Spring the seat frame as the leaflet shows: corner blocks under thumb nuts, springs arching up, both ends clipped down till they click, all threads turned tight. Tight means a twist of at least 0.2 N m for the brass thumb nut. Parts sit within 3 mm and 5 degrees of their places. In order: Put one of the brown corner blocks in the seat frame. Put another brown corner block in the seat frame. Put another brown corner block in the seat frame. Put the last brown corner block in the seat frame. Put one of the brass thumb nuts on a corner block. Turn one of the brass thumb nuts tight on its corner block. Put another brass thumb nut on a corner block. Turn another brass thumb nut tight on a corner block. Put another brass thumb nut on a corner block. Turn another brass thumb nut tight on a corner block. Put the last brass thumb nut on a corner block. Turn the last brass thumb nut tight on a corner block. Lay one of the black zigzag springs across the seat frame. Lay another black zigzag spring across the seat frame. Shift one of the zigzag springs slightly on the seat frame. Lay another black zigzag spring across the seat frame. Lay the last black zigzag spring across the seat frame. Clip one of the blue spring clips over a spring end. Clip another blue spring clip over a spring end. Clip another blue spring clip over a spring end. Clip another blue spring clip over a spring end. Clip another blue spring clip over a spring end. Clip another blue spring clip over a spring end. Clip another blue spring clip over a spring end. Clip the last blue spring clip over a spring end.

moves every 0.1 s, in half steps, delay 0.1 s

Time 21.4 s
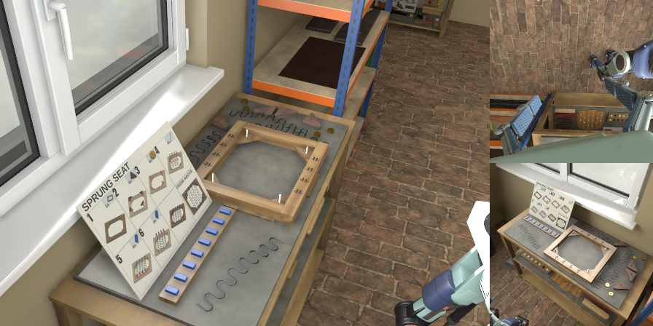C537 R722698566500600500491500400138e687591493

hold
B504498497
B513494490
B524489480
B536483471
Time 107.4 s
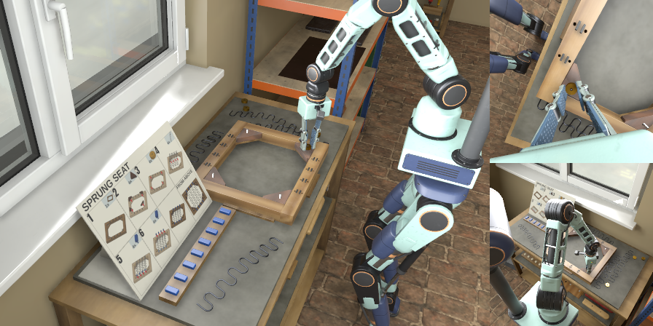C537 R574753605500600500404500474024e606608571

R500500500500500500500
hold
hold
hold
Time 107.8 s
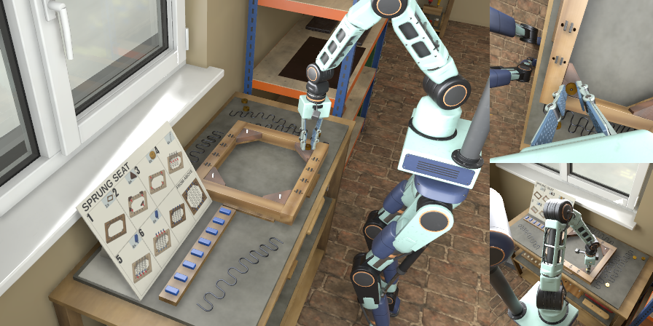C537 R574753605500600500402500480024e606608571

hold
R500500500500498500500
R500500500500508500500
R500500500500518500500
R500500500500516500500
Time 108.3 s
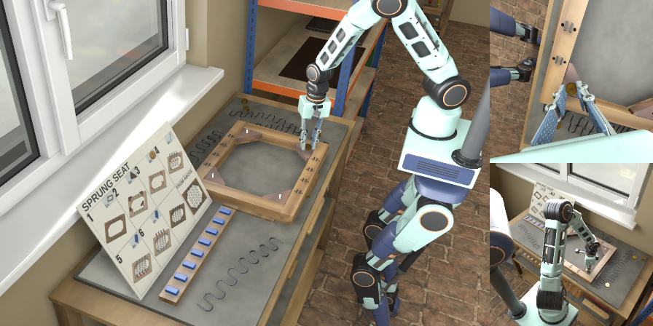C537 R574753605500600500401500483024e606608571

hold
hold
R500500500500504500512
hold
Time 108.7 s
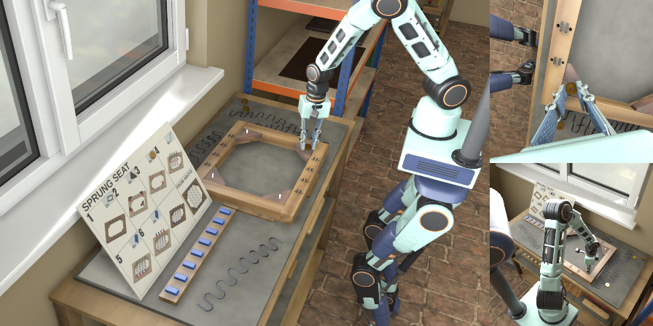C537 R574753605500600500401500487024e606608570

hold
hold
hold
hold
R500488500
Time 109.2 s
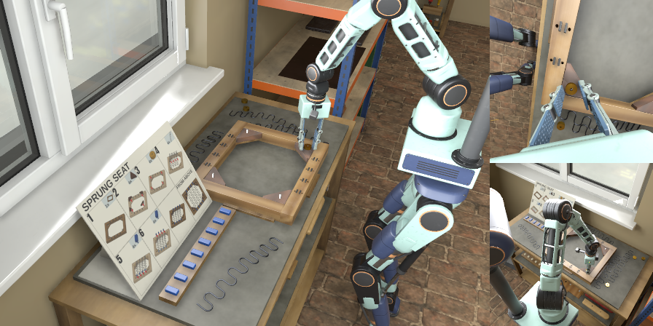C537 R574753605500600500401500488036e606608570

R503474505500500500506
R512466526
R520466551
R530480576
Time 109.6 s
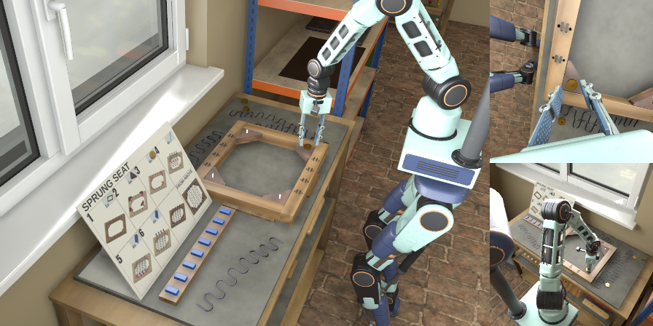C537 R576747609500600501401500488042e610604572

R536494592500498500500
R538504601
R539510599
R535526583e480524561
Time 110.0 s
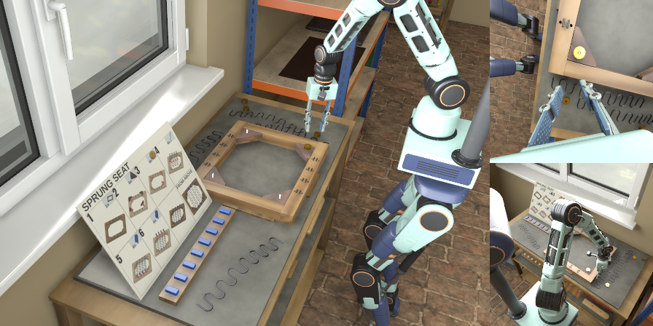C537 R584746629500600500401500488042e610605586

R525542564500498500500e474532555
R513542538e479528542
R506532516
R501516502
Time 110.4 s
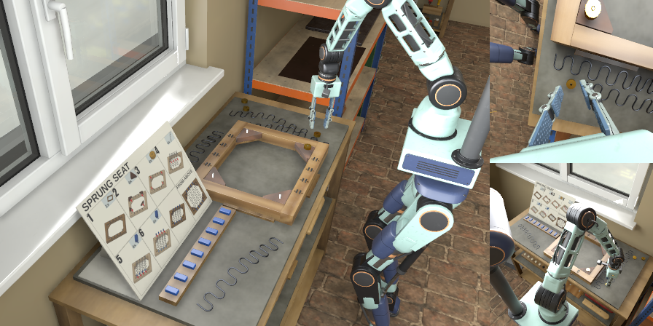C537 R588753641500600499401500487042e606610595

hold
R500500500
hold
R500502500
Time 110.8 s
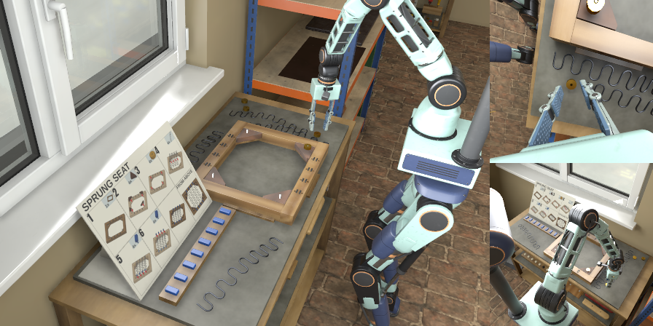C537 R589756641500600500401500487042e605612596

R500510500
R500518502500500498500
R500524502
R500526500
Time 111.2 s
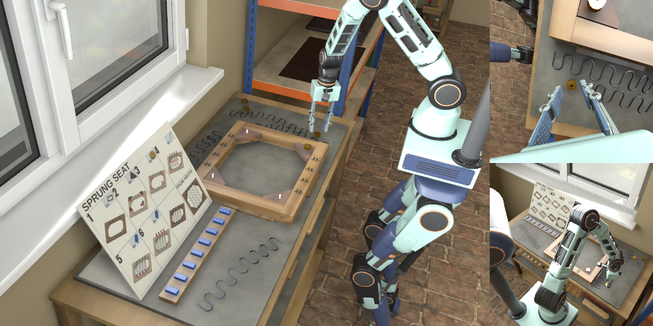C537 R589758641500600500401500487042e603614598

R500522500
R500516500
R500510500
R500504500
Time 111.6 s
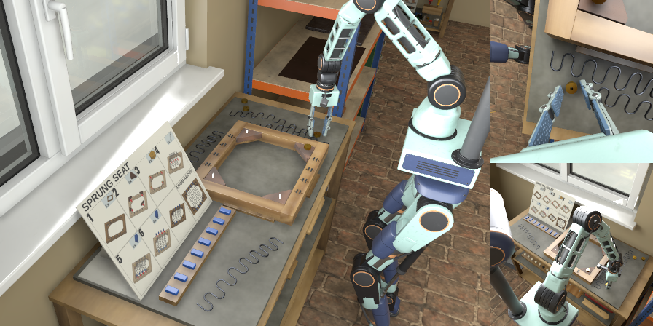C537 R589763641501600500401501487042e602616600

hold
R500500500502500500478
hold
hold
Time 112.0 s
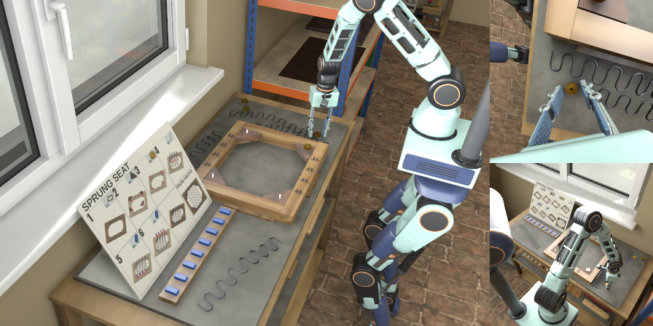C537 R589763641500600500401500487042e602616600

hold
hold
hold
R500498500500500500494
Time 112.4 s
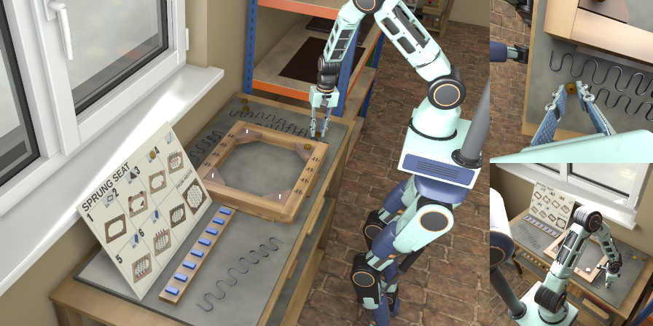C537 R589763641500600501401500487024e602616600

hold
R500500500
hold
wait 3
R500486500
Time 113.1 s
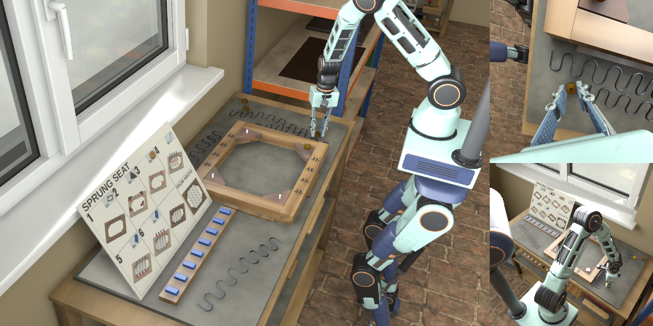C537 R589763641500600501401500487024e602616600

R499466498
R494442484500492500500
R488426466498482500500
R475432436499466498500
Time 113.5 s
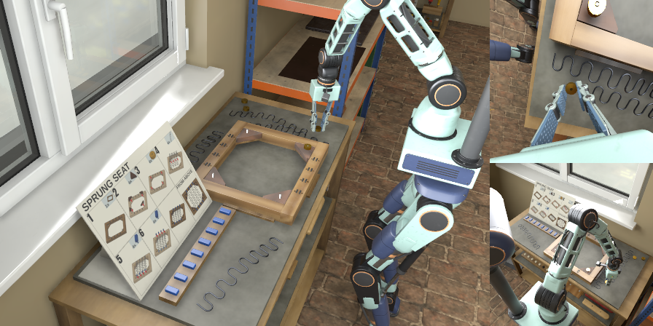C537 R587754639500600501402500482024e605611595

R462452408500448498500
R454476389500438498500
R453490385498436500500
R453498387498436500500
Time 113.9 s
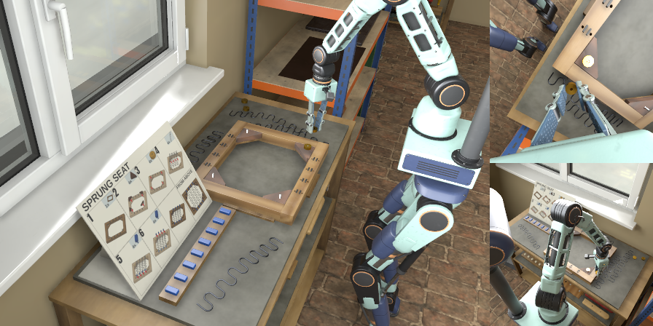C537 R578744615500600501420501441024e613602579

R451498384498434500500e504498452
R451498384498436500500e502502453
R453498385498436501500e500502459
R453498385498436501500
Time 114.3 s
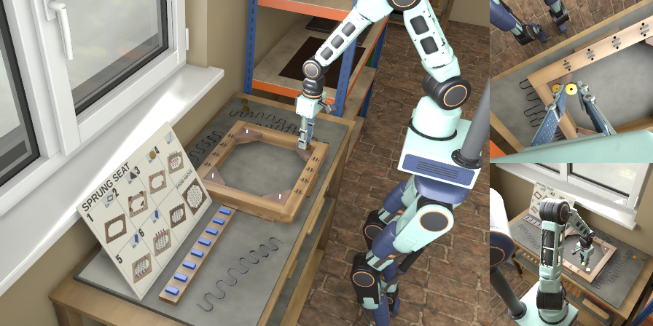C537 R567744590501600500458501409024e614602568

R451498384500436502500
R451498384500434500500
R453498387498436500500
R451498386498436501500
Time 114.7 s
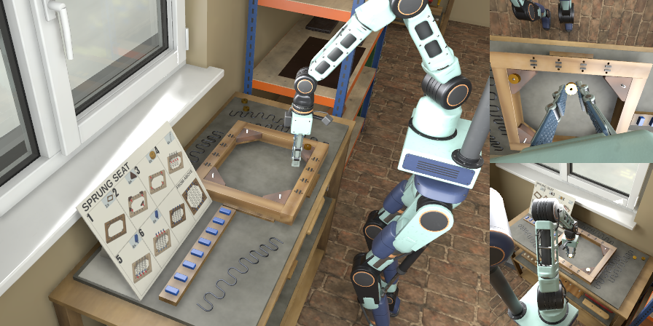C537 R557744564501600500507500400024e612605559

R453500387498436501500
R458504398498444501500
R465508417500454502500
R477514445500468502500
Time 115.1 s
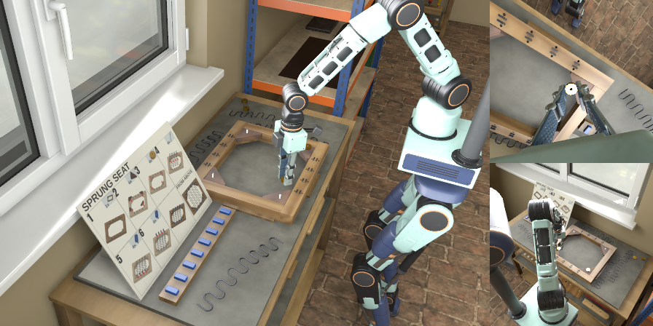C537 R548744544501600500544500410024e608609554

R487516470498484500500
R494512490498494500500
hold
R502500500500500502500
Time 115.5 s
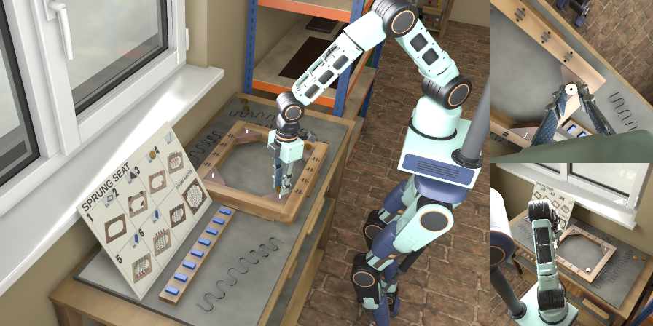C537 R546747538501600500555499416024e605614551

hold
hold
hold
R500504500
R500508498
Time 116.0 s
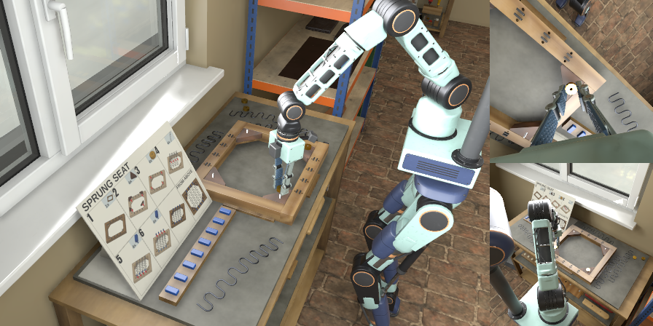C537 R546747538500600500555500416024e605613552

R500512498
R500512498
R502510499
R502510500
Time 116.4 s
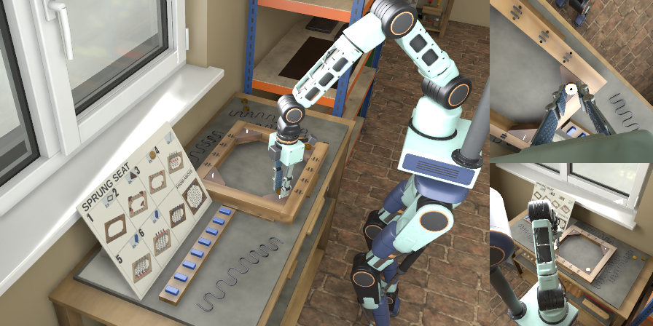C537 R546750538500600500555500416024e604615551

R500510500
R500512500
R500512500
R500510500
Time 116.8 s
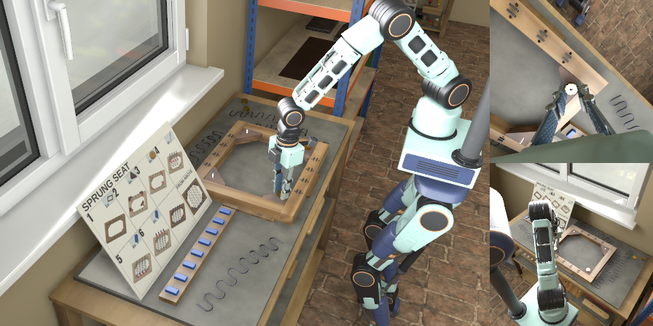C537 R546752538500600500555500416024e603616551

R500500500
hold
hold
hold
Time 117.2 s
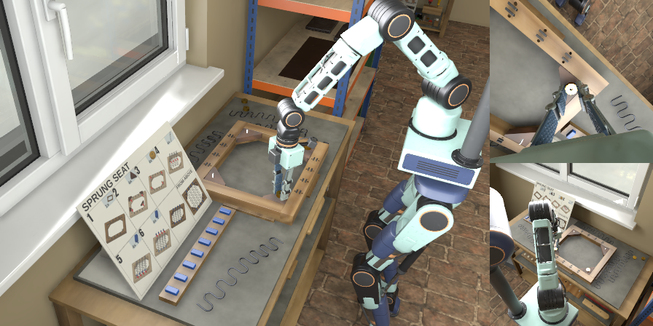C537 R546752538500600500555500416024e603616551

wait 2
R500500500500546500500
R500500500500590498500
R500500500500604498500
R500500498500606500500
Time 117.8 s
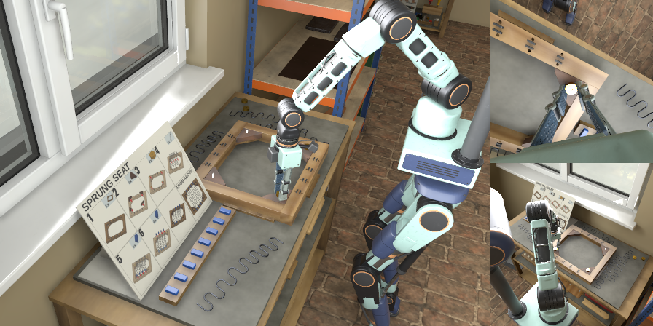C537 R546752538500600500524500403024e604616548

R500500498502606500500
R500500498500604500500
R500500498500604500500e515512458
R500500498500606498500
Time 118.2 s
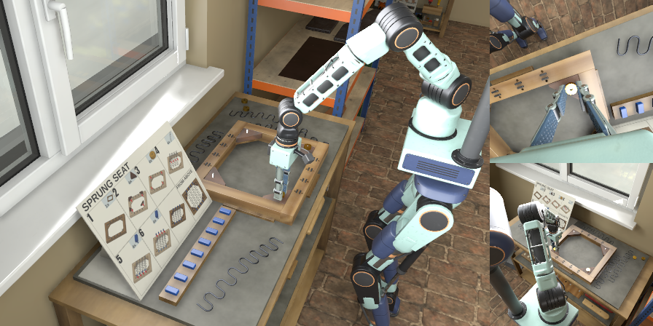C537 R546752538500600500446500416024e606618540

R501500496500606500500
R501500496500604500500
R501500496500604498500
R499500496500608498500
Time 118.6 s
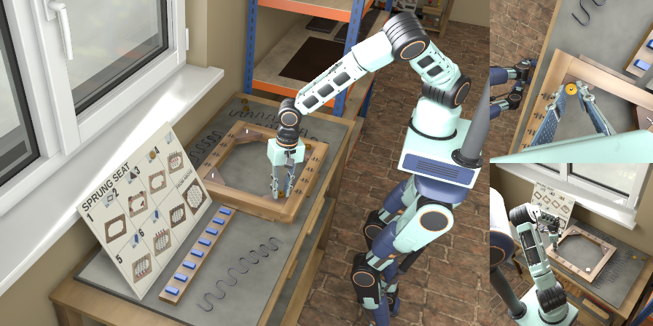C537 R546752538500600500402500480024e609621532

R499500496500606498500e515524458
R499500496500598500500
R499500496500560500500
R499500496500520500500
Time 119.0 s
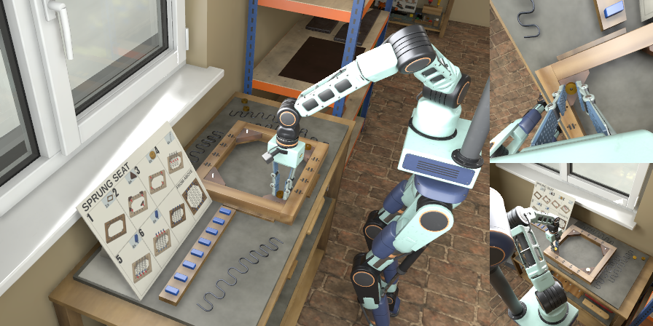C537 R546752538500600500417500556024e612626524

hold
hold
R500500500500500500500
hold
hold
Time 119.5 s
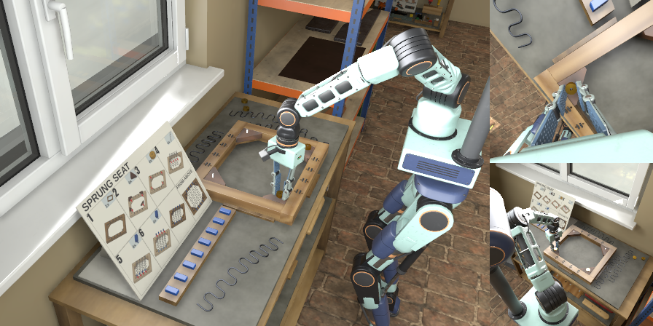C537 R546752538500600500423500564024e612626523

hold
R499500498500452500511
R499500496500406500500
R500500498500392500500
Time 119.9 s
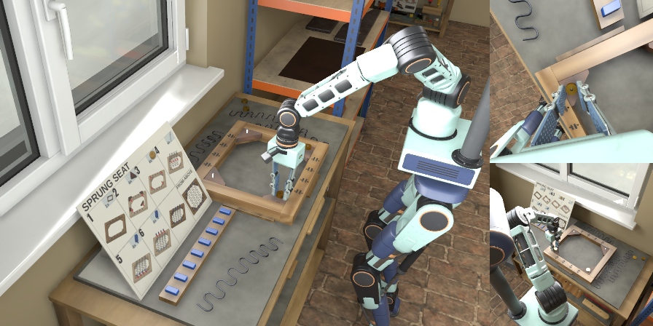C537 R546752538500600500410500543031e612625524

R500500500500390500500
R500500502500390500500
R500500502498390500500e489484534
R500498500498390500500
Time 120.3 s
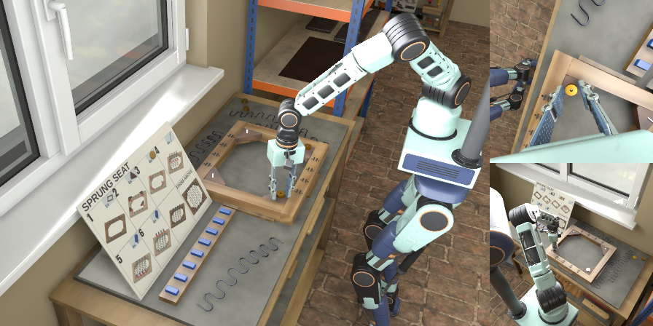C537 R546752538501600500407501462035e609621532

R500500500500390500500
R500500502500392502500
R500500502500392500500
R500500500500392500500
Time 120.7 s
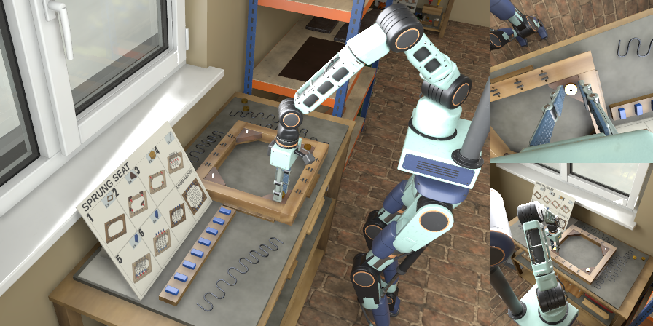C537 R546752538500600500466500406035e606618540

R500500500498390500500
R502500500500390500500
R500500502500392500500
R500500500500390500500e488498532
